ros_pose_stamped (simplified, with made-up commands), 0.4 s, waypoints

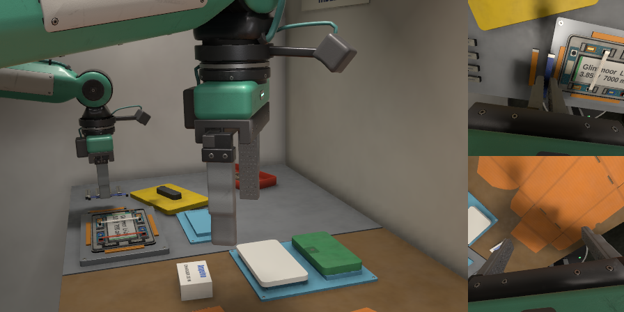R 530 11 194, 0 0 -100, 0 -100 0, 110. L 161 451 53, 1 0 -100, 47 -88 0, 9. Base. Camera 622 -423 353, -21 95 -24, 98 21 -3
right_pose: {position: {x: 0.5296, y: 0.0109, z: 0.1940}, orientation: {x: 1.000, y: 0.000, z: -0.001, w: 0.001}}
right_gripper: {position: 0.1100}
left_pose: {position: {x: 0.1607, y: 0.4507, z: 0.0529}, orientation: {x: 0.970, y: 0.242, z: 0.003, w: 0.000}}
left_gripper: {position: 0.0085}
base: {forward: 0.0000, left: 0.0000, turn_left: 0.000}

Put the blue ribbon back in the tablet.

right_pose: {position: {x: 0.5301, y: 0.0107, z: 0.1938}, orientation: {x: 1.000, y: 0.000, z: 0.000, w: 0.001}}
left_pose: {position: {x: 0.2164, y: 0.3720, z: 0.0535}, orientation: {x: 0.970, y: 0.242, z: 0.003, w: 0.001}}
left_gripper: {position: 0.0072}
base: {forward: 0.0001, left: 0.0001, turn_left: 0.000}
